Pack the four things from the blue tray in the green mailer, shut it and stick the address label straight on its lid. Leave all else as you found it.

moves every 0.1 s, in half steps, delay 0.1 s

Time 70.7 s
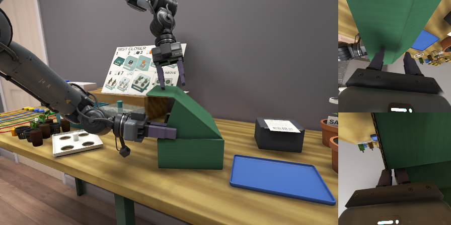C515 R504550381599512494506501600020e418486338 L503521407515589457598481494053e466432502

hold
R500500500500500500480
hold
hold
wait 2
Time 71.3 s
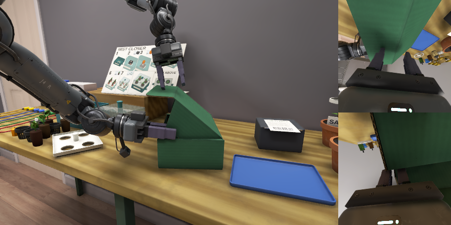C515 R504550381599512493507501600016e418486339 L503521407515589457598481494053e466432502

hold
hold
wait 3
L497506500
L493512501500502497500
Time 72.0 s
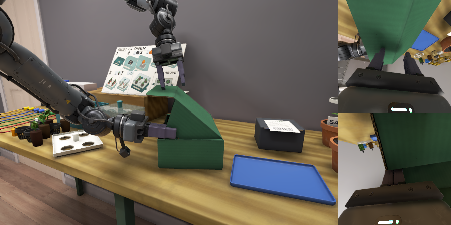C515 R504550381599512493507501600007e418486339 L503521407515589457598481494053e466432502

L490520501499502493500
L493528501498502489500
L496534501499502487500
L501536501501500486500
